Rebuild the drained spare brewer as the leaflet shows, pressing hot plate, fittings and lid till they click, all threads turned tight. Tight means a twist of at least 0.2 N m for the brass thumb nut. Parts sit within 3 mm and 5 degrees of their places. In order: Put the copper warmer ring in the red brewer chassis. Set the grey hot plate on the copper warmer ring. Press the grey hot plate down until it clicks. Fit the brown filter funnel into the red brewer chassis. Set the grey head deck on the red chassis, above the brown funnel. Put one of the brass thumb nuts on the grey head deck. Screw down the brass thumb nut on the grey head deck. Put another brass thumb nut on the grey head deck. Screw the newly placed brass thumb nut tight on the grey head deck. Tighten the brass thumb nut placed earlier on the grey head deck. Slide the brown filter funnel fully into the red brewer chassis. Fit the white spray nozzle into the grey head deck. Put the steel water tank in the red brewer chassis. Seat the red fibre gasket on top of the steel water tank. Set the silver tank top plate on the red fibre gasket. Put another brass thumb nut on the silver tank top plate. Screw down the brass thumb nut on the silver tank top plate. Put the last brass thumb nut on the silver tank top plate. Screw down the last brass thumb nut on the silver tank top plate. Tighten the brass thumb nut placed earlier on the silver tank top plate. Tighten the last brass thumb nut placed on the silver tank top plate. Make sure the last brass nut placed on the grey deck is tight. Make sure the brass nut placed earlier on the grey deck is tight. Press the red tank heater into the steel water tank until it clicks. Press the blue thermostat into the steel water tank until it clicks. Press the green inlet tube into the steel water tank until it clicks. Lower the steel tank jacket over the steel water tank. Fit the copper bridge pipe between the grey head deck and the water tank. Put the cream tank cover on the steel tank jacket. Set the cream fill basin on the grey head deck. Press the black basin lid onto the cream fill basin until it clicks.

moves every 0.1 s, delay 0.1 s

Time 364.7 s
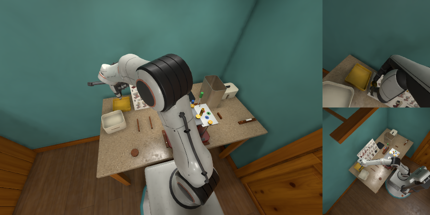C550 R432645402499600501481499598010t522544676i522586678m510564589r486560580l469560572e507540299

R540460493499495499500
R541460493499495500500
R543465492499495500500
R546471492499495499500
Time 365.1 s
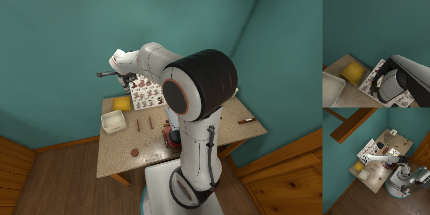C550 R449629399499600501473499596010t522544676i522586678m510564589r486560580l469560572e521533288

R548481491499494499500
R552489491499493500500
R555495490499493500500
R555498490499493500500
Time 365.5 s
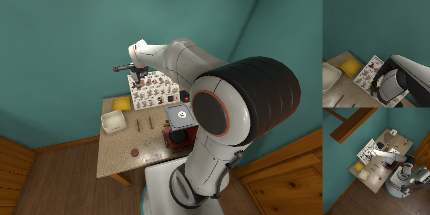C550 R470620396499600501465499594010t522544676i522586678m510564589r486560580l469560572e531530276

R556500490499493499500
R556502490499493499500
R555505490499493500500
R555507490499494500500
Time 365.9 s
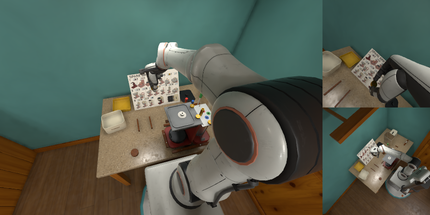C550 R493620391499600501455499589010t522544676i522586678m510564589r486560580l469560572e535530266

R555509490499494499500
R555509490500493499500
R555510491499493499500
R555510491499493499500
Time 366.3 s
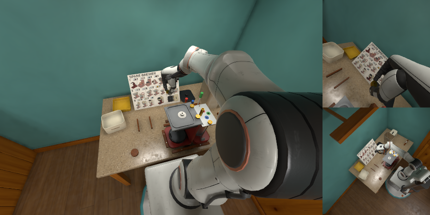C550 R517624387499600501446498584010t522544676i522586678m510564589r486560580l469560572e534530263

R555510491499493499500
R555510490499493500500
R555511490499493499500
R554512490499494499500
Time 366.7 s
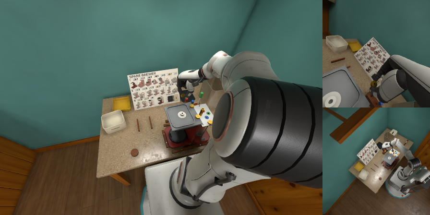C550 R540628383499600502438498578010t522544676i522586678m510564589r486560580l469560572e534530268

R548512491498494499500
R540514493498495499500
R528513495499496499500
R516511497
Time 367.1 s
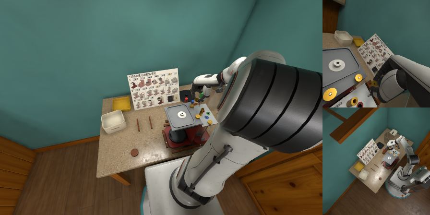C550 R561634379499600501431498573010t522544676i522586678m510564589r486560580l469560572e539531277

R508507499
R502503500499500499500
R500500499
hold
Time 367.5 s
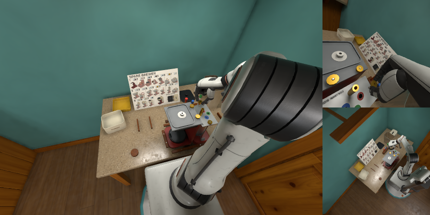C550 R565637379499600501430499571010t522544676i522586678m510564589r486560580l469560572e542531280

hold
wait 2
R499500500
R498501500
hold
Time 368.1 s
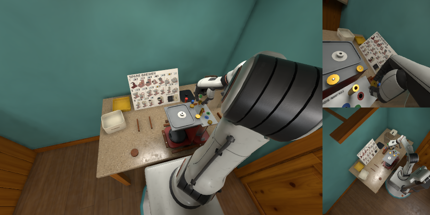C550 R565637379499600500430499571010t522544676i522586678m510564589r486560580l469560572e542531280

hold
hold
R500499499
R501499497t500512497r500501499
R501500496501500499500
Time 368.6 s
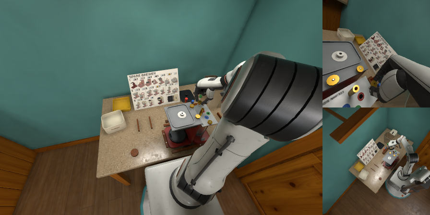C550 R565638378499600500430499571010t522544676i522586678m510564589r486560580l469560572e542531280

R501501495
R501502496500500499500
R501503498500500499500
R500504499
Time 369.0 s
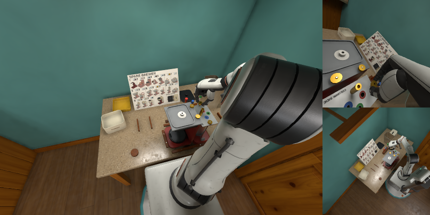C550 R566638377501600501430500571010t521544676i522586678m510564589r486561579l469560572e541531279

R499505499
R500505500
R500499500
hold
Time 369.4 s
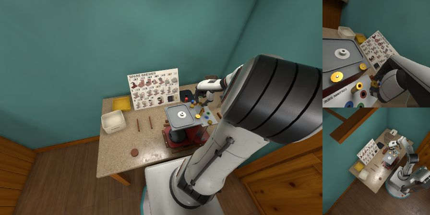C550 R566640377501600501430500571010t521544676i522586678m510564589r486561579l469560572e541531279

hold
hold
hold
hold
hold
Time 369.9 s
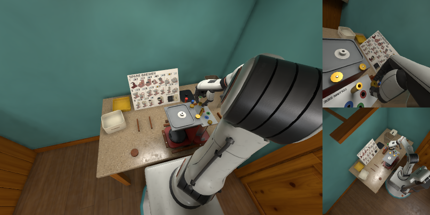C550 R566640377501600501430500571010t521544676i522586678m510564589r486561579l469560572e541531279

R500501500
R500502500
R500504499
R500506499
R500499500
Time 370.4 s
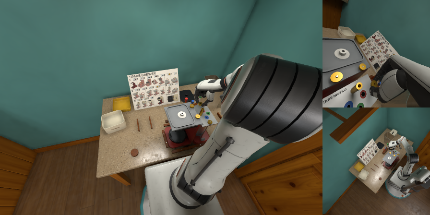C550 R566640377501600501430500571010t521544676i522586678m510564589r486561579l469560572e541531279

hold
hold
hold
hold
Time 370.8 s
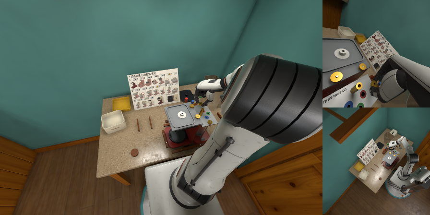C550 R566640377501600501430500571010t521544676i522586678m510564589r486561579l469560572e541531279

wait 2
R500501499
R500502499
R500503499
R500503499
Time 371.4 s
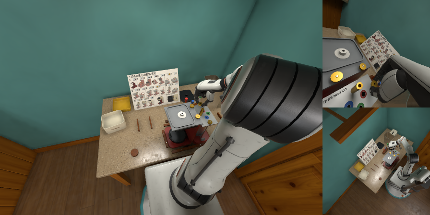C550 R566640377501600501430500571010t521544676i522586678m510564589r486561579l469560572e541531279

R500503499
R500502499
R500502499
R500503499t501511498i501491498
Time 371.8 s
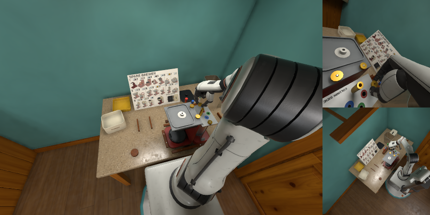C550 R566642377501600501430500571010t521544676i522586678m510564589r486561579l469560572e542531280

R500503499t501509498i501492498
R499502499t501508498i501492498
R499501499t501505499i501493498r500500501l501499501
R499502499t501506498i501492498
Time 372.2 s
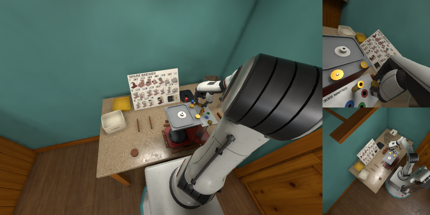C550 R566643377501600501430500571009t521545676i522587678m510564589r486561579l469560572e542531280

R499503499t502508498i502491498r500501500
Rt502509497i502490497
Rt502511498i502489497
Rt502512497i501488496l500501499
R499500499
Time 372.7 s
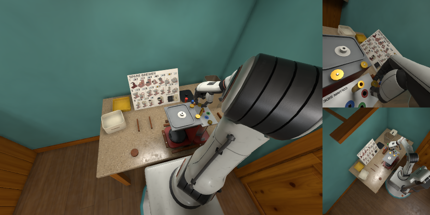C550 R566643377501600501430500571009t521545676i523586678m510564589r486561580l469559573e542531280

R499500498
R499500499i502488497
R499499501
hold
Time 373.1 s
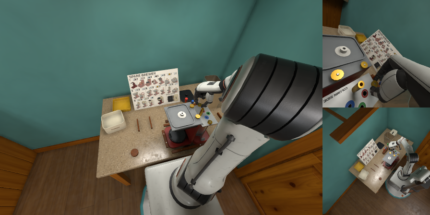C550 R566643377501600501430500571009t520545676i522586678m510564589r486561580l469560572e542531280

R499501500
hold
R499502499
R499502500
R499501501
R501500500
hold
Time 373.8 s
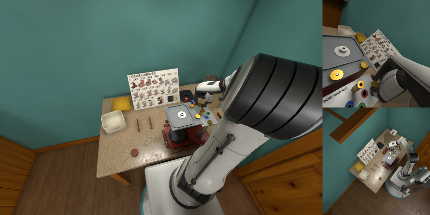C550 R566643377501600501430500571009t521544676i522586678m510564589r486561580l469560572e542531281

R500500500
R501499499
hold
R501501499t503510498i501490497
R501502499t502506499i500494498
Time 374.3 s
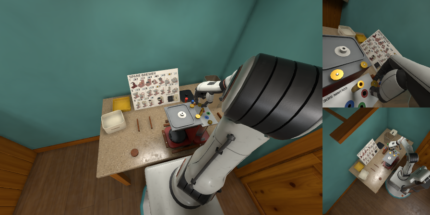C550 R566643377501600501430500571009t521545676i522586678m510564589r486561580l469560572e542531280

R501502499t502505499m500500501r499499500l501499501
R501502499t501506499i501492498
R501502498t501507498i502491497
R499501497t501508498i502489497m499500500r500501499
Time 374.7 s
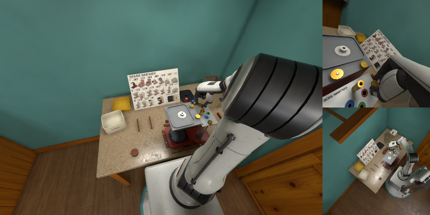C550 R566643377501600501430500571009t522545676i522587678m510564590r485560580l469559573e543531281

R499500498t501509498i502488497
R499500498t501510497i502486496m500500499
R498499498
R498500499l500501500
R499501499
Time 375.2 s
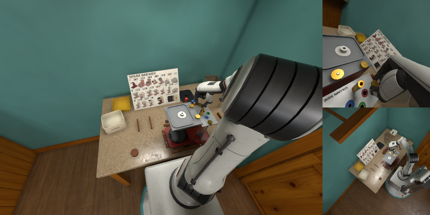C550 R566643377501600501430500571008t522546676i522587678m509564589r486561580l469559573e542531280

R499502499
R499503499
R499503499
R499504499
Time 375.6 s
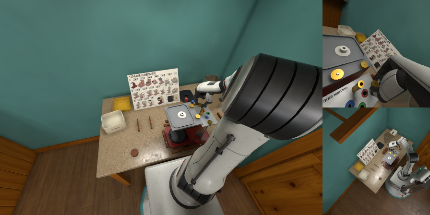C550 R566644377501600501430500571009t522545676i522586678m509564589r485561579l468560572e542531280

hold
R499503499
R499502499
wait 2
R500503499
hold
R499502498
R497501498
R497500499
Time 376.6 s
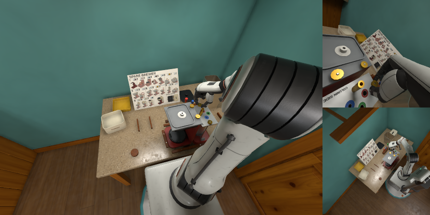C550 R566643377501600501430500571009t522545676i522586678m509564589r485561579l468560572e542531280

hold
R497500500i502489497
R498500500
R499501500
hold
R499502500
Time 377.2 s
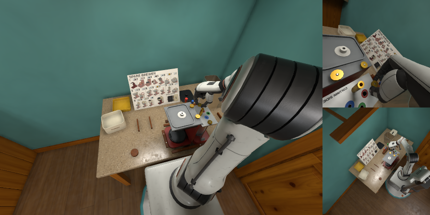C550 R566643377501600501430500571009t522544676i523586678m509564589r485561579l468560572e542531280

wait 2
R499501501
hold
R499500501
R500499501
R500500500
R500501500
hold
R500502500
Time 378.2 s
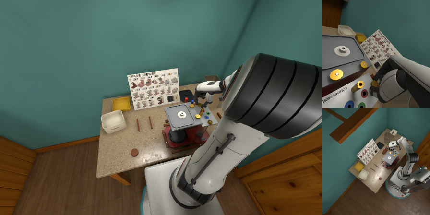C550 R566643377501600501430500571009t522544676i523585678m509564589r485561579l468560572e543531281

hold
R501501501
R502500500
hold
R502500500
R502499499
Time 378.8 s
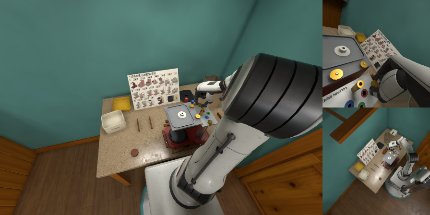C550 R566643377501600501430500571009t523545676i523586678m509564589r485561579l468560572e543531281

R501500499
R500501499
R500502499
hold
R501502500
R502502499
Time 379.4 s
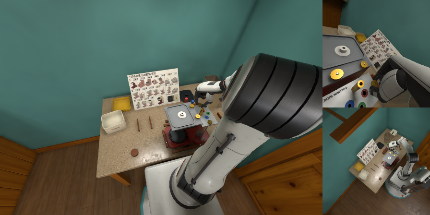C550 R566643377501600501430500571008t523545676i523586678m509564589r485561579l468560572e543531281

R502500497
R501501497
R501500498
R501499498
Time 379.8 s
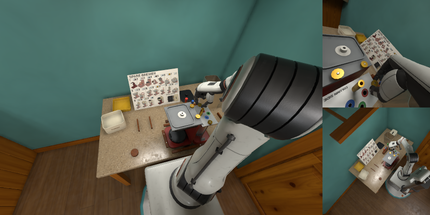C550 R566643377501600501430500571008t522547675i523588678m509564589r485561579l468560572e543531280

R500501498
R500502499
R500502499
R500503499
hold
R499502497
R499501498
hold
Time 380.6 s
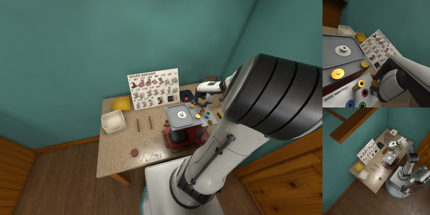C550 R566643377501600501430500571008t522547675i523587678m509564589r485561579l468560572e542531280

R499502499t501509498i501486496
R499503499
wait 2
R499502498
R498501497
R497501497
R497500498
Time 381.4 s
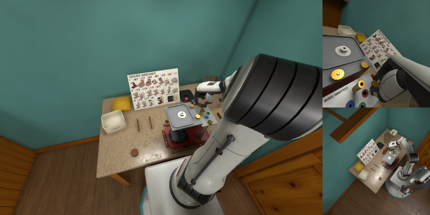C550 R566643377501600501430500571008t521546676i522587678m509564589r485561579l468560572e542531280

R499500500
R500502500
hold
R499502499
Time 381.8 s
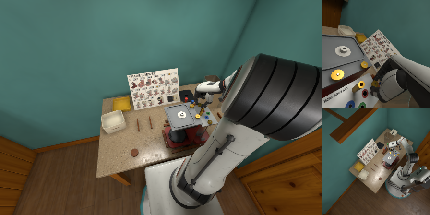C550 R566643377501600501430500571008t521545676i522586678m509564589r485561579l468560572e542531280

R499503499
R498502499t503511497i502489497
R497501500
R498501500
R500502499
R500503499
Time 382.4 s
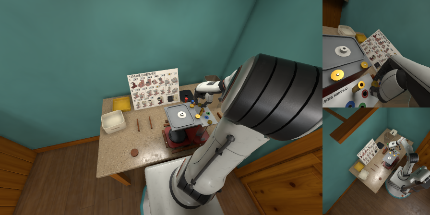C550 R565643377501600501430500571009t521545676i522585678m509564589r485561579l468560572e542531280

R499503499
R499503499
hold
R498501501
R498501500
R499502500
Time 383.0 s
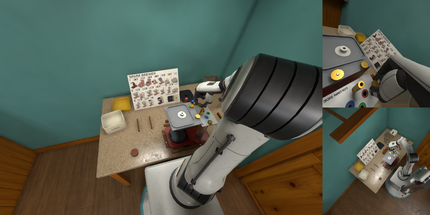C550 R566643377501600501430500571009t522545676i523585678m509564589r485561579l468560572e542531280

hold
R499503499
hold
R499502500
R499501501
hold
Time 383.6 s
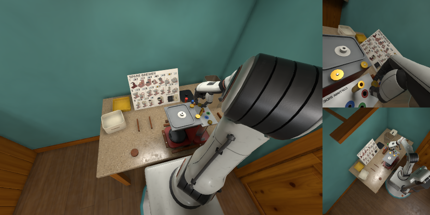C550 R566644377501600501430500571009t522545676i523585678m509564589r485561579l468560572e542531281

R499502500
hold
R499503499
hold
R499501501
R500500501
R500501500
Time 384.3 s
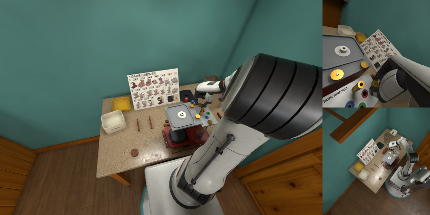C550 R566644377501600501430500571009t523544676i523585678m509564589r485561579l468560572e542531281

R500502500
hold
R500503500
Rt500512497
R500501501
hold
R500501500
R500502500
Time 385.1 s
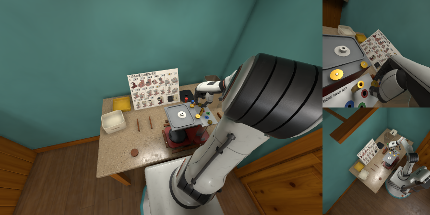C550 R566643377501600501430500571009t523545676i523585678m509564589r485561579l468560572e543531281

hold
R500502500
R501502500
R502500501
R502501502
R502500502
R503499500
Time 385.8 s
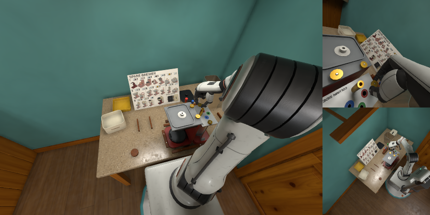C550 R566644377501600501430500571008t523545676i523585678m509564589r485561579l468560572e543531281

R502500499
R501501499
Rt498510497i501488496
R501502500
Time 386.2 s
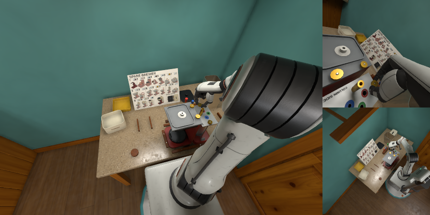C550 R566643377501600501430500571008t523546676i523586678m509564589r485561579l468560572e543531281

hold
R502501500
R502500499
hold
R501501499
R500502499
hold
R501502500
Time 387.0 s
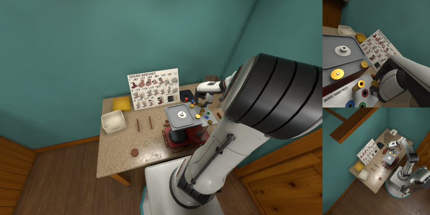C550 R566644377501600501430500571008t522546676i522586678m509564589r485561579l468560572e543531281

R502501499
hold
R501501499
R500502499
hold
R500503499
hold
R501502498
R501501498
R500501499
R500502499
R500503499
hold
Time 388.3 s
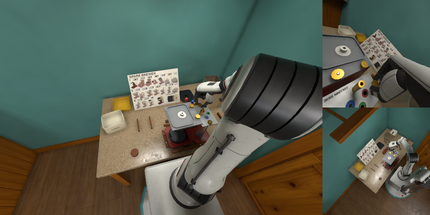C550 R566644377501600501430500571008t522546675i522587678m509564589r485561579l468560572e542531280

hold
R500502497
R500501498t498509498i502487497
hold
hold
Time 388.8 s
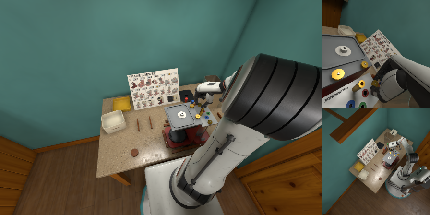C550 R566644377501600501430500571008t521546676i522587678m509564589r485561579l468560572e542531280

hold
R500500500
hold
R500500499
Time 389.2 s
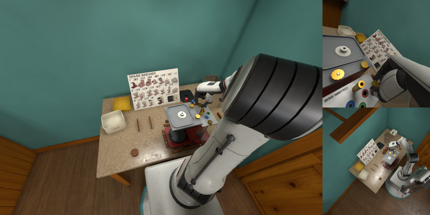C550 R566643377501600501430500571008t521546676i522586678m509564589r485561579l468560572e542531280

hold
R500500500
hold
Rt501510497i502487496
hold
Rt501509498i502489497
Rt500504499i501495499
Rt499500500i500501500
Rt499499500
Rt500498500i500501500
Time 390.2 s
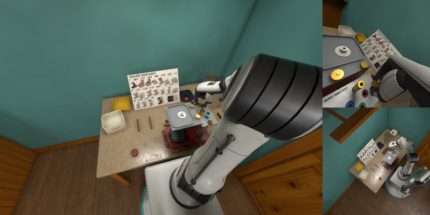C550 R566643377501600501430500571010t521544676i522588679m509564589r485561579l468560572e542531280

Rt500498500i500502500
Rt500496500i499504500
Rt500496500i499506499m500498507r500497504l501497504
Rm500499506r500498504l501498504
Ri500502500m499499510r500497509l501499506
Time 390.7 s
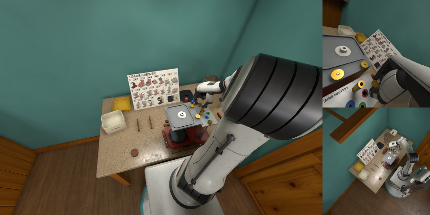C550 R566644377501600501430500571017t521540676i522593678m510562593r486559582l469558575e542531280

Rr500499506l501499504
R500498499m500501506l500500502
R501498498t501500501m500500503r500500503l500500502
R501498499m500500503r500500503l501500502
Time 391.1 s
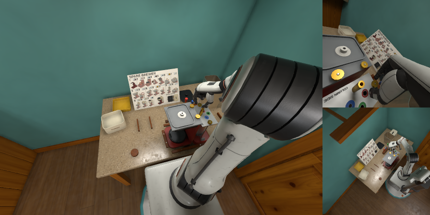C550 R566643377501600501430500571018t521539676i522595678m509562601r486558589l469557579e542531280

Rm500500503r500500503l501500502
Rm500500503r500500503l501500502
hold
Rr500499501l500499502
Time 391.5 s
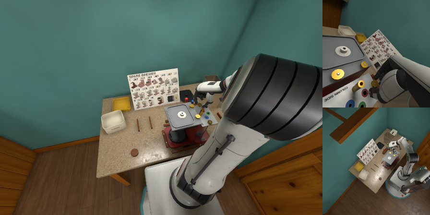C550 R566643377501600501430500571018t521539677i522595678m509561605r486558593l469557582e542531280

R503499502
R507498507500500499500l501499501
R505498513l501499501
R499498515
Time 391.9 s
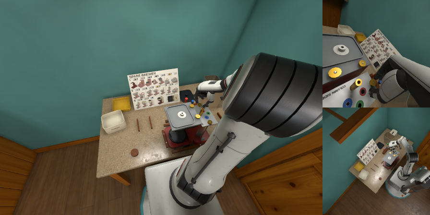C550 R568643379502600501430501571018t521539677i522595678m509561605r486557594l470556584e543531281

R492499506
R486499493
R483499485
R482500482
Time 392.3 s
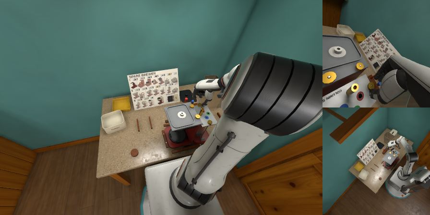C550 R564642380502600501430501571021t518535677i522595678m509561605r486557594l470555585e543532282

R493500480t505505499
R509500478t503505499
R519499488t500501500
R519499504
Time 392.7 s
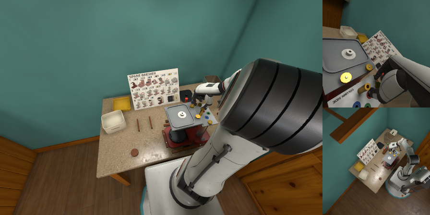C550 R565642372502600502430500571017t522539677i522595678m509561605r486557594l470555585e539530276

R518500514t499499500
R520500518
R509501519i499493499
R490500520i500493498
